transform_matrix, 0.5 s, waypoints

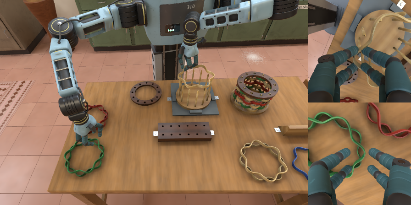R 450 -481 64, 0 0 -100, -74 67 0, 31, tips 19 -24 131, 19 24 131, -19 23 131, -19 -24 131. L 221 9 170, 0 0 -100, 95 31 0, 4, tips 18 11 130, 19 -9 130, -19 -10 130, -19 10 130. Base. Camera 894 -263 742, -64 9 -76, 20 98 -5
right matrix: -0.670 -0.742 -0.001 0.450 -0.742 0.670 0.002 -0.481 -0.001 0.002 -1.000 0.064; gripper: 0.031; thumb: 0.019 -0.024 0.131; index: 0.019 0.024 0.131; middle: -0.019 0.023 0.131; ring: -0.019 -0.024 0.131
left matrix: -0.311 0.951 0.001 0.221 0.951 0.311 -0.004 0.009 -0.005 0.000 -1.000 0.170; gripper: 0.004; thumb: 0.018 0.011 0.130; index: 0.019 -0.009 0.130; middle: -0.019 -0.010 0.130; ring: -0.019 0.010 0.130
base: 0.000 0.000 0.000

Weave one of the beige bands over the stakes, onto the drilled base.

right matrix: -0.665 -0.747 0.001 0.449 -0.747 0.665 0.005 -0.480 -0.004 0.002 -1.000 0.063; gripper: 0.032; index: 0.019 0.024 0.132; middle: -0.019 0.024 0.131; ring: -0.019 -0.023 0.131
left matrix: -0.316 0.949 -0.005 0.221 0.949 0.316 0.003 0.011 0.005 -0.004 -1.000 0.152; gripper: 0.000; thumb: 0.019 -0.002 0.124; index: 0.018 0.014 0.118; middle: -0.020 0.014 0.117; ring: -0.020 -0.014 0.116
